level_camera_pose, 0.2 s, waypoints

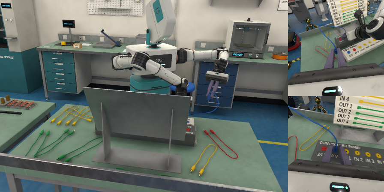R 202 624 1094, -13 60 -79, -99 0 17, 27. L 397 521 1250, -42 56 -72, -87 -1 49, 13. Base. Camera 725, 1 39 92, 100 -3 0
R551656523487560421401500517027 L599630563458556428413499549013 B500500500

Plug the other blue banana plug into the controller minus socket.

R551655524487562422401500517027 L599630563458556428413499549000
